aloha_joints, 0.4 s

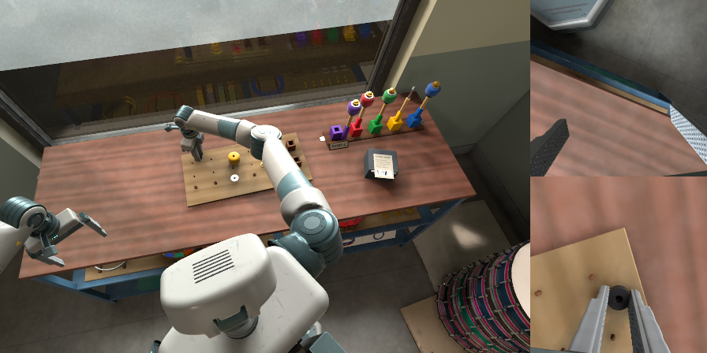R joints 65 27 -70 56 -113 84 -9, 751 -283 25, 0 0 -100, 59 -81 0, 25. L joints 91 46 -86 111 -88 94 -115, 570 235 253, 0 0 -100, 0 100 0, 128. Torso joints 750. Base. Camera -17 -4 1176, 37 -32 -87, -67 -74 -1
[1.580, 0.800, -1.503, 1.929, -1.542, 1.638, -2.012, 1.00, 1.142, 0.471, -1.219, 0.985, -1.965, 1.474, -0.162, 0.19, 0.750, 0.000, 0.000, 0.000]

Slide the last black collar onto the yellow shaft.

[1.580, 0.800, -1.503, 1.930, -1.542, 1.639, -2.010, 1.00, 1.178, 0.564, -1.214, 1.121, -1.925, 1.545, -0.248, 0.00, 0.750, 0.000, 0.000, 0.000]
